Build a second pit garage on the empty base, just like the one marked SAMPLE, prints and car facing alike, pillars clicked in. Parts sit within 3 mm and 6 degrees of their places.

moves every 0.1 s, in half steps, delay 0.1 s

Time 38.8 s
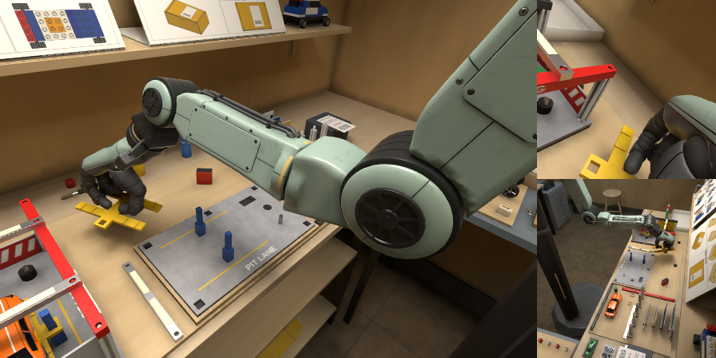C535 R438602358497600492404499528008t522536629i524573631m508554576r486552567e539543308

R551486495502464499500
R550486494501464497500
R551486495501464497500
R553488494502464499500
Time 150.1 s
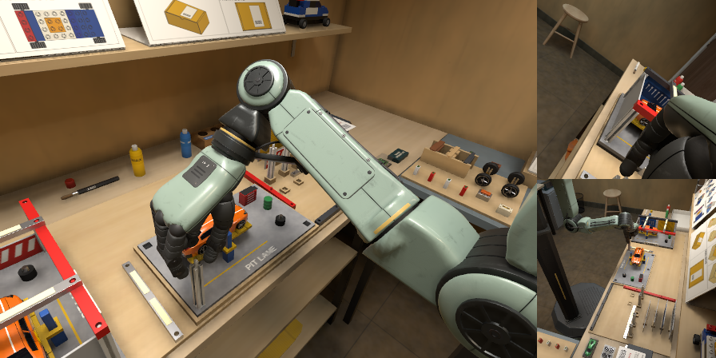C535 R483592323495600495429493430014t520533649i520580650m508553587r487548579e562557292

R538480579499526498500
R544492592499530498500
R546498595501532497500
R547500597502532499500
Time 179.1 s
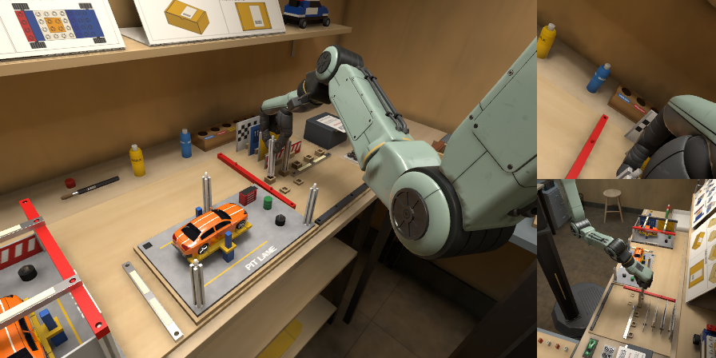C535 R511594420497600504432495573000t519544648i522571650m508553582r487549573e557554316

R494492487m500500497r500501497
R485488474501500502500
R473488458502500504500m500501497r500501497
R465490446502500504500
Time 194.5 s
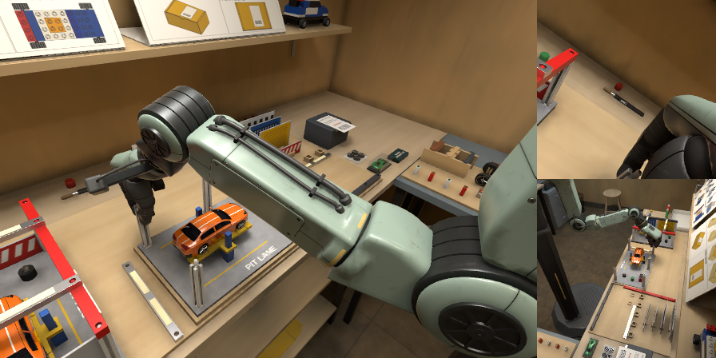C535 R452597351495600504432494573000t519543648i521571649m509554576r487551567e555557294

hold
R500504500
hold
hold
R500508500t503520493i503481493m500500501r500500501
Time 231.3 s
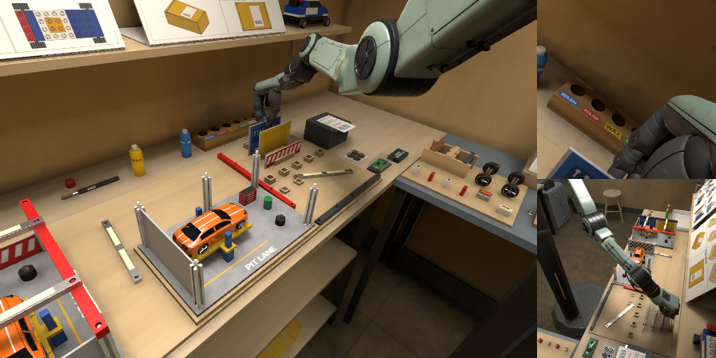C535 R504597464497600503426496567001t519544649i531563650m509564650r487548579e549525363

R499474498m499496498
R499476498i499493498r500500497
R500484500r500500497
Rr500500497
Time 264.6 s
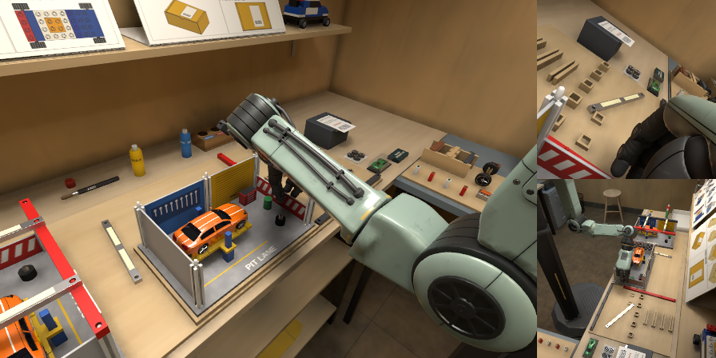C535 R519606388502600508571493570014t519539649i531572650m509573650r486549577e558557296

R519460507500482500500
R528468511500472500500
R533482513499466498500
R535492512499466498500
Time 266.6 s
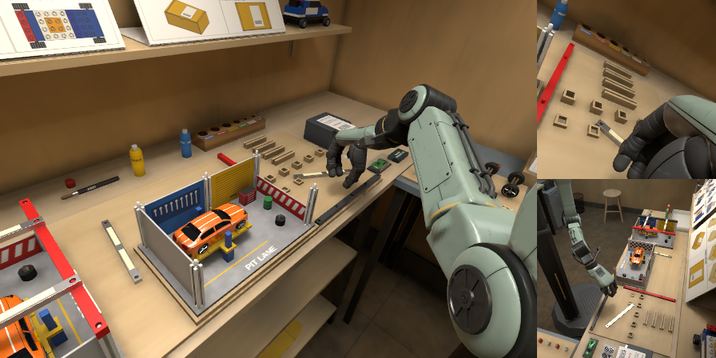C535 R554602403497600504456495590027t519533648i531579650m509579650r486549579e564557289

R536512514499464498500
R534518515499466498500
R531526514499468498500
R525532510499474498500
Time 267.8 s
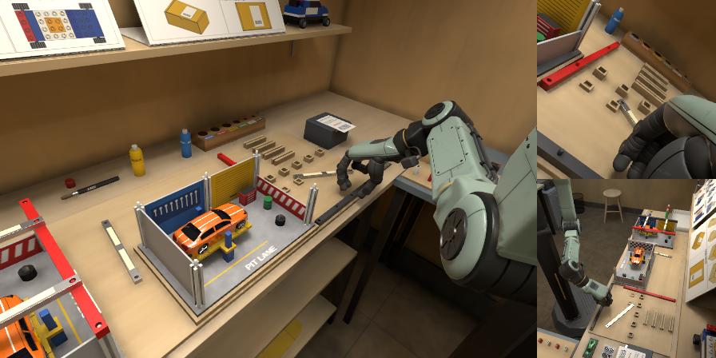C535 R565613407497600503426496567027t519533648i531579650m509579650r486549579e568556306

R500520500
R500512500t500504500i500496500m500495500
Rt500504500i500495500m500495500
Rm500495500
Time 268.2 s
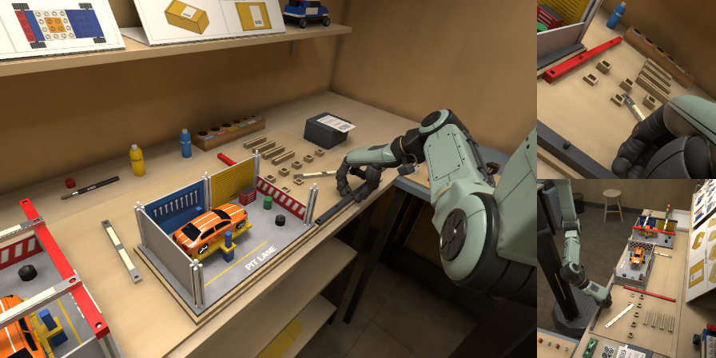C535 R564617407497600503427496568016t519539649i531575650m509574650r486549579e568556306

Rt500504500i500495500m500494500
Rt500499500i500495500m500499500
Ri500495500
Rt501505498i500499499m499496498
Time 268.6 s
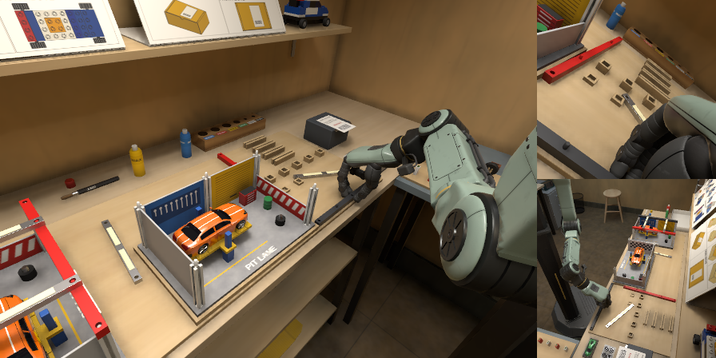C535 R564617407497600503427496568012t519539649i531570650m509571651r486549579e568556306

Rt501513496i499497498m499493497r500500497
R500492500t502519494i499495497m499491496
R500484500t502519494i499493497m499491496r500500496
R500486500i499492497r500500497
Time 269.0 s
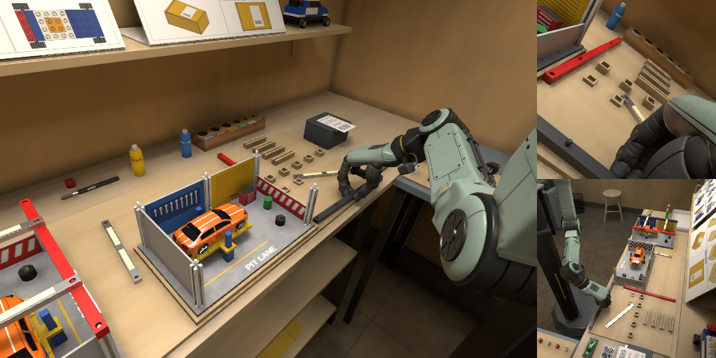C535 R564616407497600503427496568009t520541648i531570650m508569650r486549577e568556306

Rr500500497
Rt501517495r500501497
Rr500501497
R500496500
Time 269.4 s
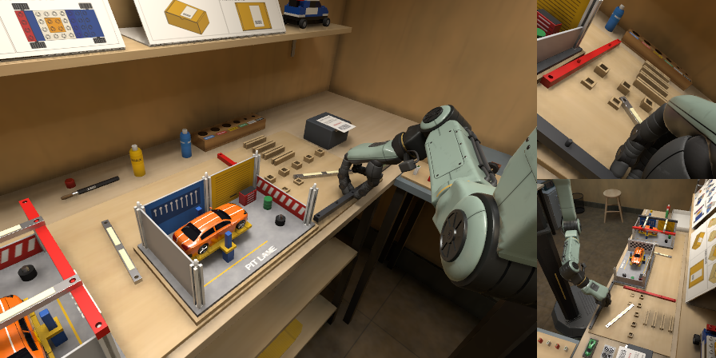C535 R564615407497600503427496568009t520542648i531570649m508569650r486549573e568556305

R500480500r500501497
R500460500
R500436500r500501497
R500416500
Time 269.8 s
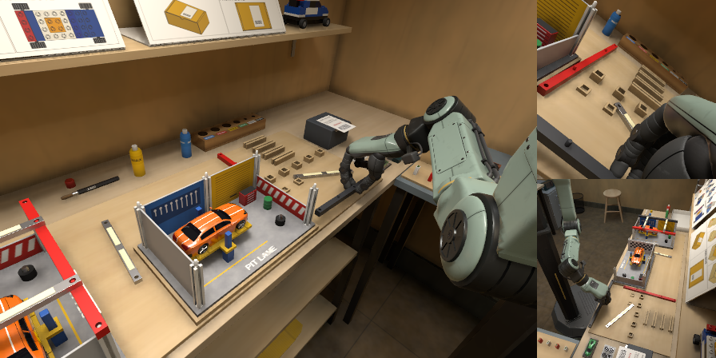C535 R564610407497600503427496568009t520542648i531570649m508569650r486550570e568556305

R498404501
R493400499
R482400495
R466406490
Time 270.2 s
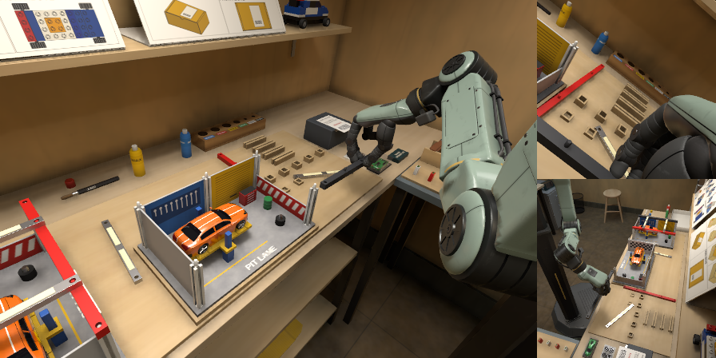C535 R563588407497600504427496568009t519542648i531570649m508569650r486551568e569556307

R447418483498498501500
R430432478
R416448474
R408464471500498500500
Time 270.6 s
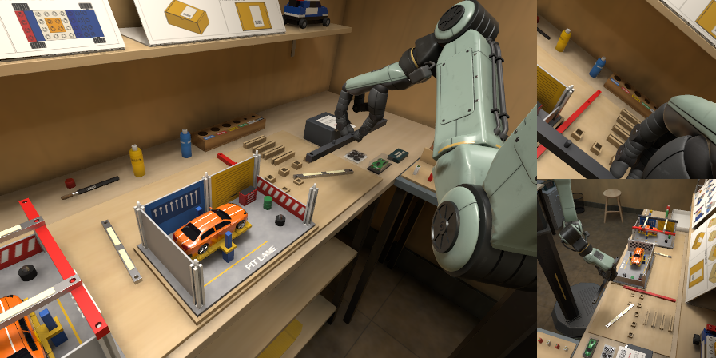C535 R553572403498600504426496568009t519542648i531570649m508569650r486551568e567555309

R407474469
R406476470
R405478468501498502500
R405480468
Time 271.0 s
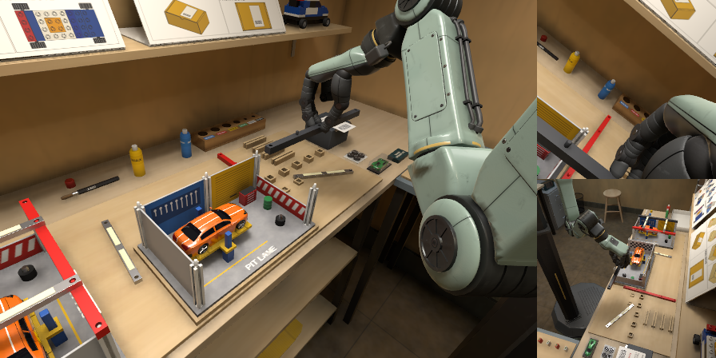C535 R530565396499600504426496567009t519542648i531570649m508569650r486551568e563556306

R405480468
R404478471501498502500
R404478471
R406478470
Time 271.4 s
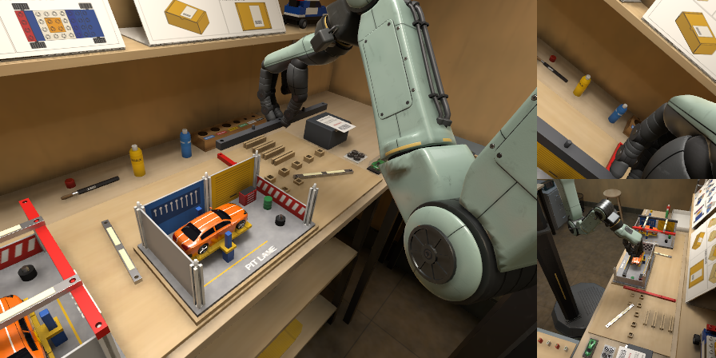C535 R509560389499600504425496566009t519542648i531570649m508569650r486551568e559556305

R405480468501498502500
R406480470
R413480471
R421482474
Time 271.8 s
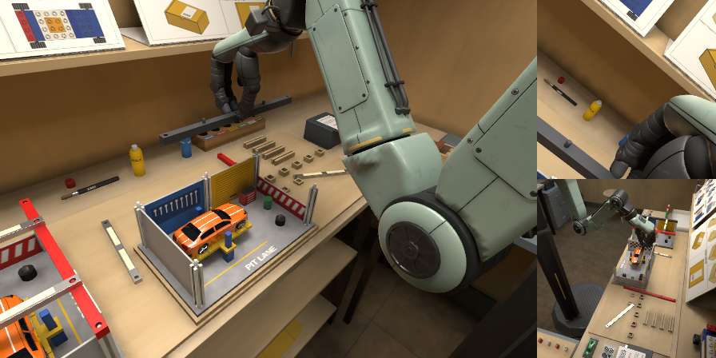C535 R488556382499600505425496566009t519542648i531570649m508569650r486551568e552555308

R439492480501498502500
R461500488
R484500494
hold
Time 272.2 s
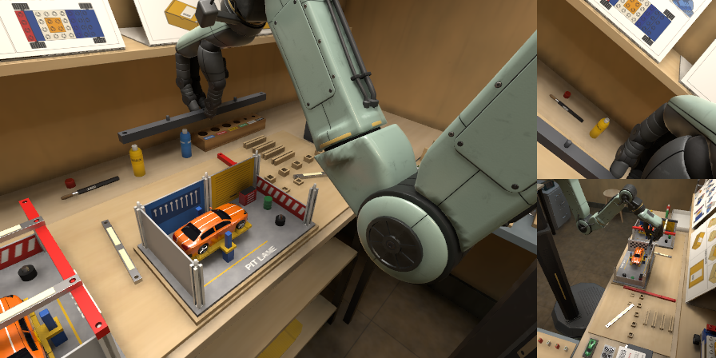C535 R476554378498600505424495565009t519542648i531570649m508569650r486551568e547554310

R500500500
hold
hold
hold
R502502499
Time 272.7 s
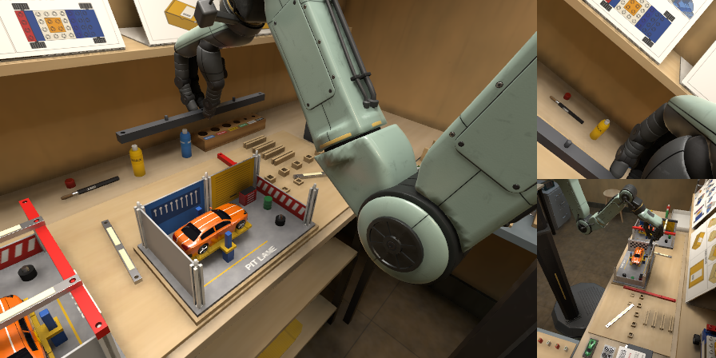C535 R476554378498600505424495565009t519542648i531570649m508569650r486551568e547554310

R502512499e502514499
R500528500e500530500
R500542500e502540499
R500550500e505542496
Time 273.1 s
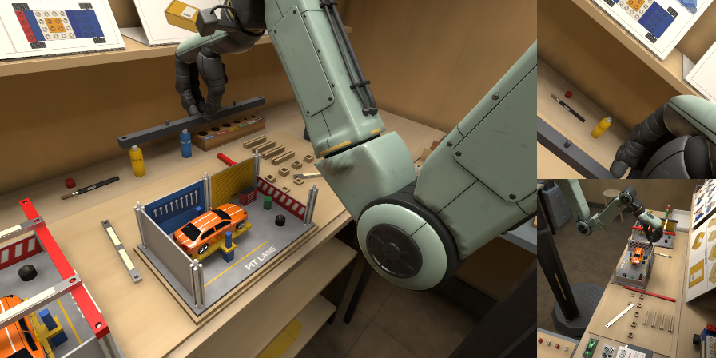C535 R476558378498600505424495565009t519542648i531570649m508569650r486551568e547557310

R500548500e505542496
R500542500t500517495i498492498m500490496r500501499e502540499
R500538500e500540500
R500536500e500540500
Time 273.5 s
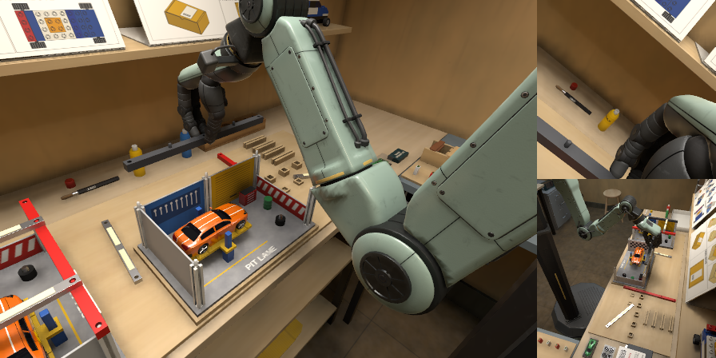C535 R476568378498600505424495565009t519542648i531570649m508569650r486551568e547566309

R500538500e500540500
R500538500e500540500
R500538500e500540500
R500538500e500540500
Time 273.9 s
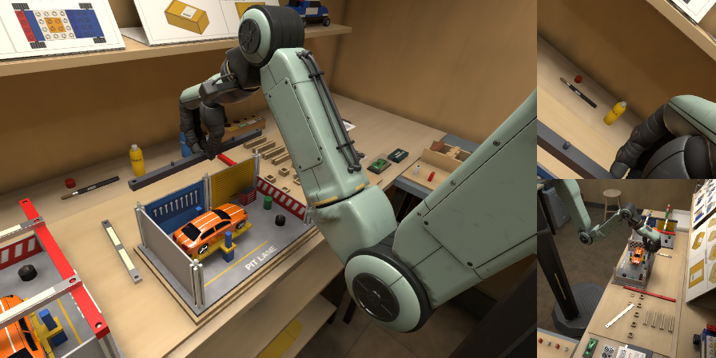C535 R476577378498600505424495565009t519541649i531569650m508569650r486552567e547575309

R500532500e497540504
R500520500e495534507
hold
hold
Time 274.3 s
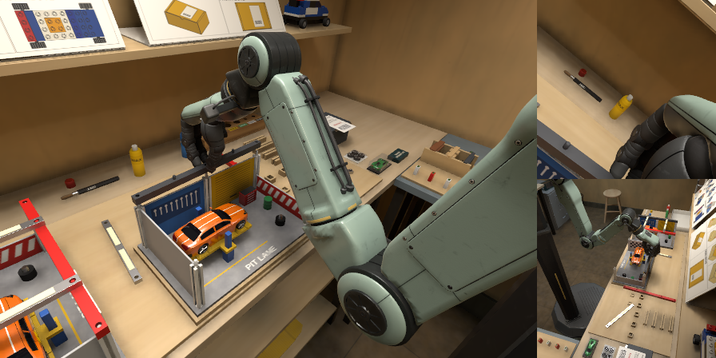C535 R476584378498600505424495565009t519541649i531569650m508569650r486552567e547583310

hold
hold
hold
R500502500
R500502500498504501500
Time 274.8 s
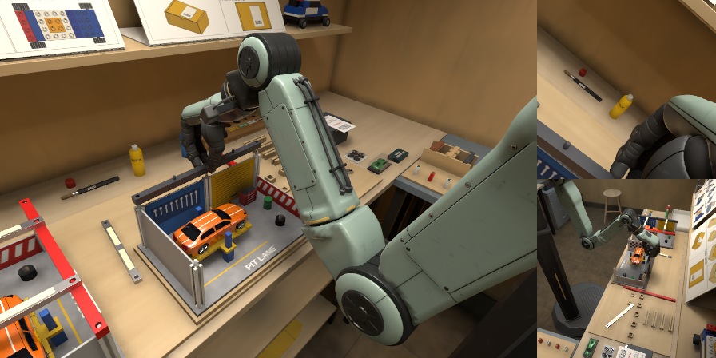C535 R476584378498600505424495565009t519541649i531569650m508569650r486552567e547583310

R500502500496504502500
R500504500496502502500
R500506500
R500508500
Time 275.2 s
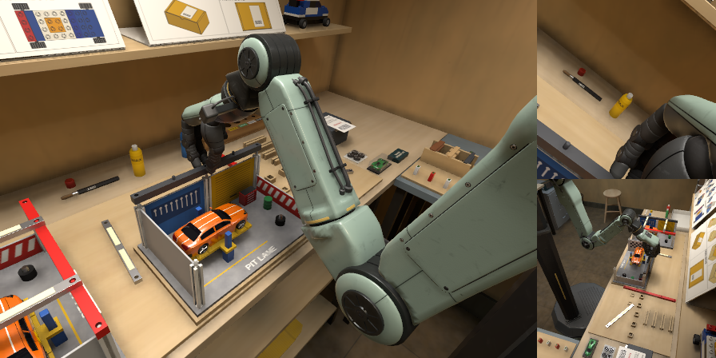C535 R476584378497600503426495567009t519541649i531569650m508569650r486552567e547583310

R500510500
R502510499
R502510499
R500510500
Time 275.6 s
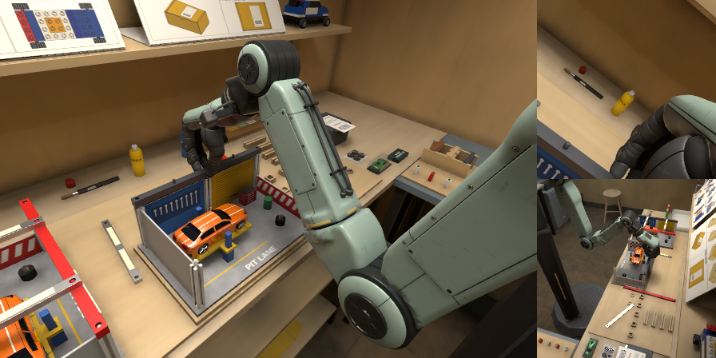C535 R476587378497600503426496567009t519541649i531569650m508569650r486552567e548584309

R500510500
hold
hold
hold
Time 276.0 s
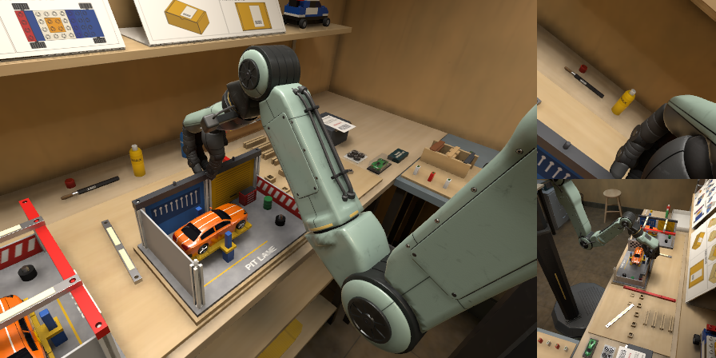C535 R476588378497600503426495567009t519541649i530569650m508569650r486552567e548584308

Rt500512496i499495498m499494497
Rt500503499i500499499m500499499
R500502500t500499500i500501500m500501500
hold
Rt500499500i500501500m500501500
Rt500499500i500501500m500501500
Rt500497500i500504500m500504500
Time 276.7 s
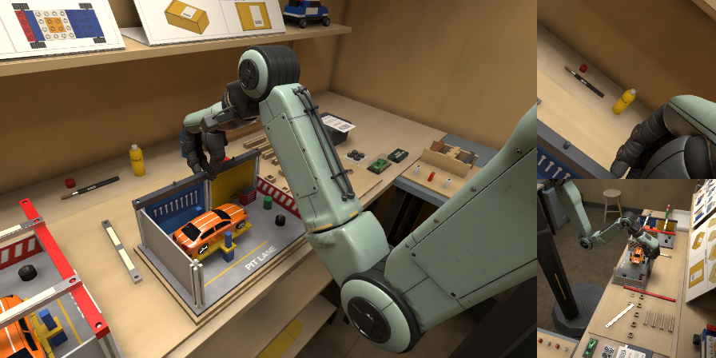C535 R476588378497600503426495567013t519539649i531571650m508571650r486552567e548584308

Rt500493500i500507500m500508500r500498504
Ri500507500m500508500r500499506
Rt501496500m500505500r500499506
Rr500499507
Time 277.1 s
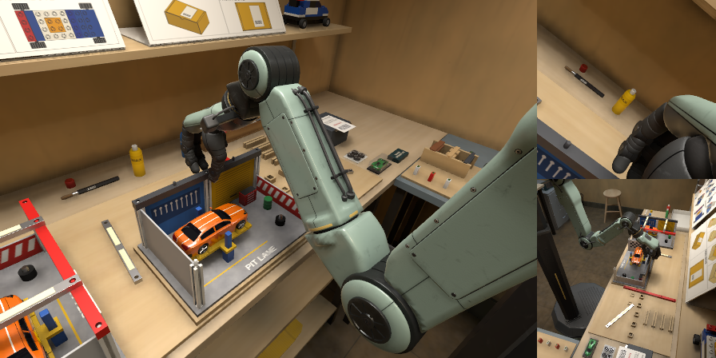C535 R476588378497600503426495567026t519533649i531578650m508579650r486550572e548584308

R500484500r500499506
R501464502500498500500r500499505
R503454512501488497500t500501500
R508458525501478493500
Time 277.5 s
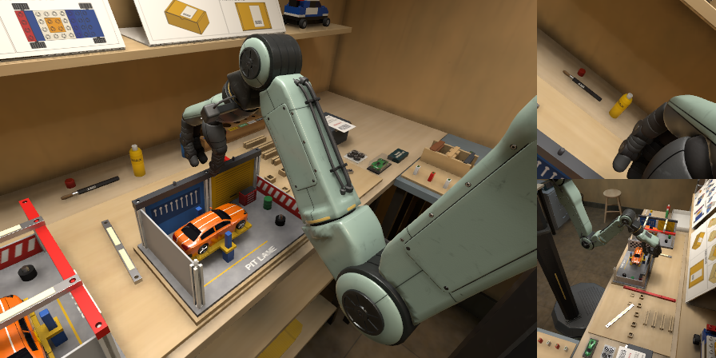C535 R476583379497600504424495565028t520532649i531579650m508579650r486549579e547583310

R509472533503470492500
R511486537505466493500
R513498536505466493500
R513506536505466493500
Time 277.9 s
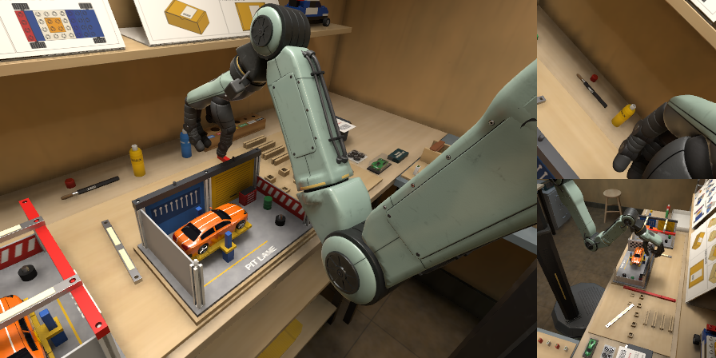C535 R478578386501600507411498546027t520533649i531579650m508579650r486549579e543580320

R513512536505466493500
R511514537505466493500
R513516536506466495500
R513516536507466497500
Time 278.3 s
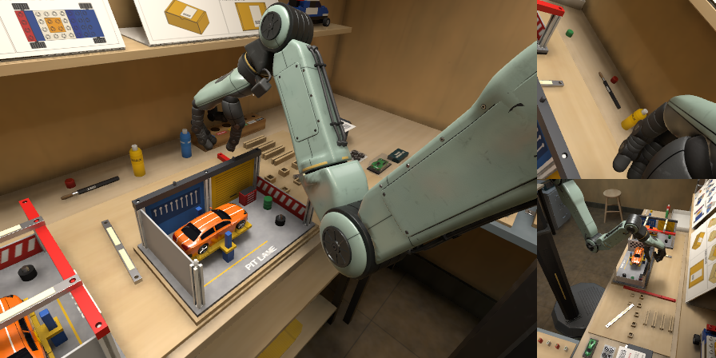C535 R481580393504599511403502524027t520533649i531579650m508579650r486549579e542577328

R513516536507466497500
R513516536509466496500
R515516535509466496500
R514516533507466497500
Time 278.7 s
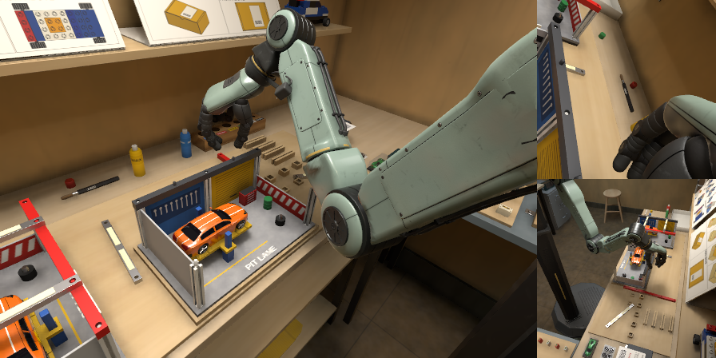C535 R484584403503598519400505494027t520533649i531579650m508579650r486549579e543574334

R515516535508466498500
R515516535508466498500
R515516535508466498500
R513516536508466498500
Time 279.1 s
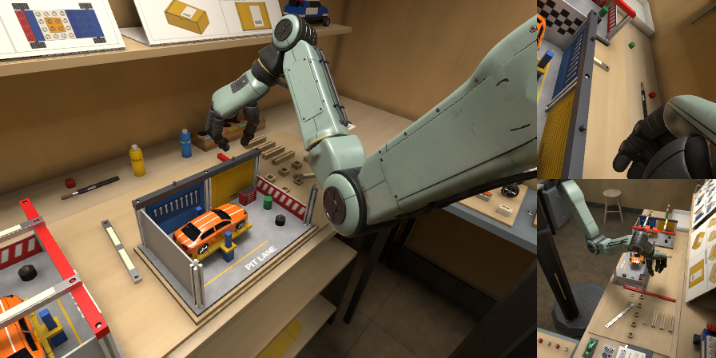C535 R487588411499597525405507468027t520533649i531579650m508579650r486549579e543571341

R515518535508466498500
R516520537506466499500
R514522538500466500500
R514526538494468496500
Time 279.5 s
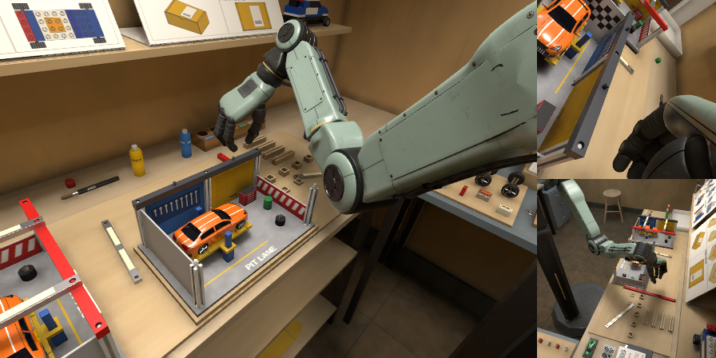C535 R490592419492596528417510445027t520533649i531579650m508579650r486549579e543566348

R511526532488474493500
R506524526483480493500
R503522521480486492500
R503518512481492489500
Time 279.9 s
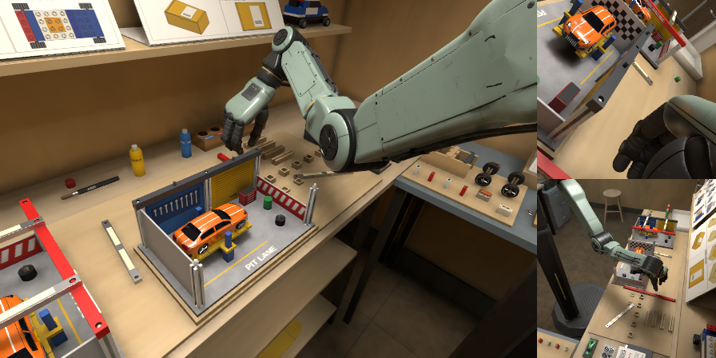C535 R492598425492598518429507430027t520533649i531579650m508579650r486549579e541556360

R502516508481494489500
R499514507483496493500
R499510503488498493500
R500504500493500495500
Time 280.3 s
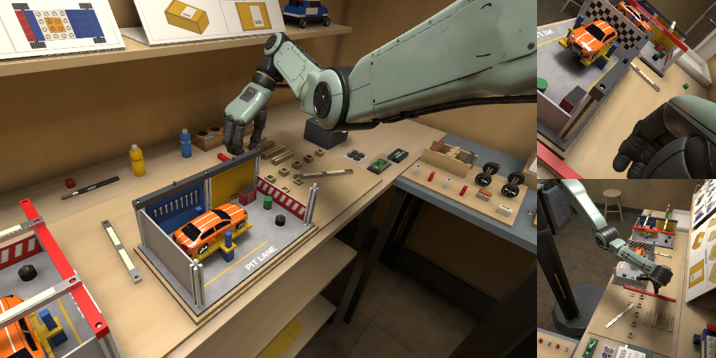C535 R492602427498600503433501426027t520533649i531579650m508579650r486549579e537543370

hold
R500500500
hold
hold
R500506500e500508500
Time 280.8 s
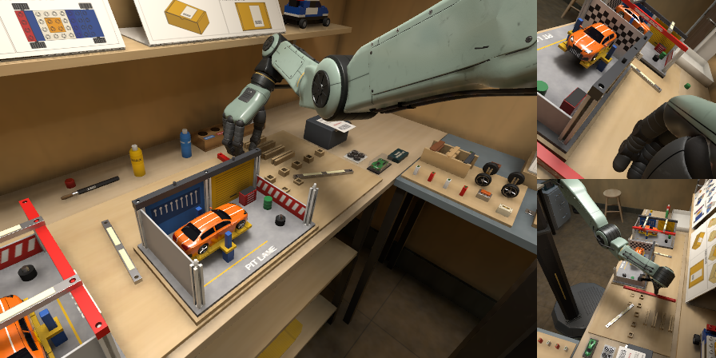C535 R492602427501600500433500426027t520533649i531579650m508579650r486549579e536539372

R499520498e500522500
R499536498e500534500
R500542500e500540500
R500536500e500542500
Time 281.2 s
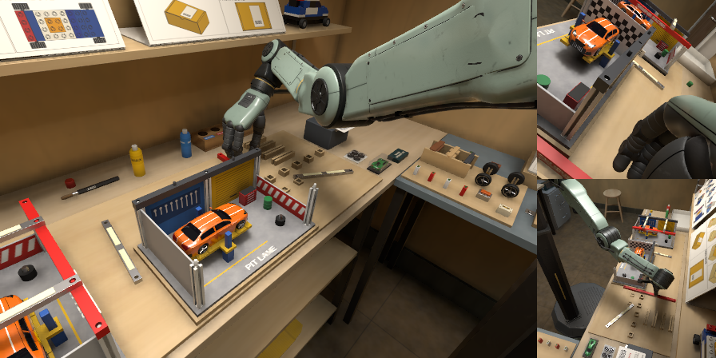C535 R492606427500600500433500426027t520533649i531579650m508579650r486549579e536543372

R500524500e500530500
Re500512500
hold
hold
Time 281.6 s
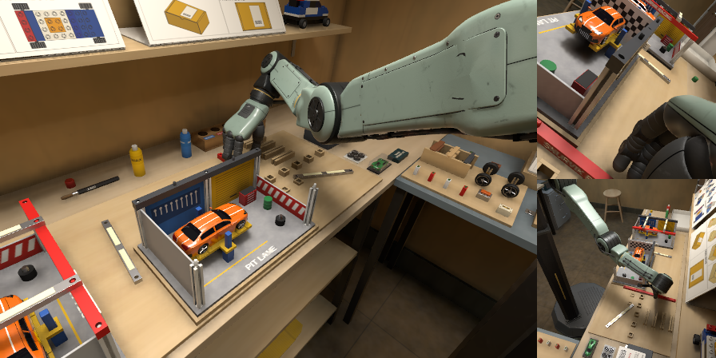C535 R492613427501600500433500426027t520533649i531579650m508579650r486549579e536550372

hold
R496506500500504500500
R488512499501508502500t500502500i500499500m500498500
R490522498501508502500t500506500i500496500m500494500
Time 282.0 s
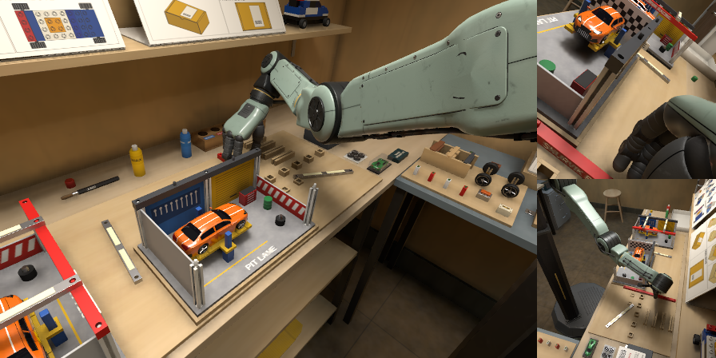C535 R492613427500600500432500427027t520533649i531579650m508579650r486549579e536550372

R495526498
R497516499t500505500i500495500m500494500
R498504501500500500500t500505500i500495500m500494500
Rt499505500i500495500m500494500
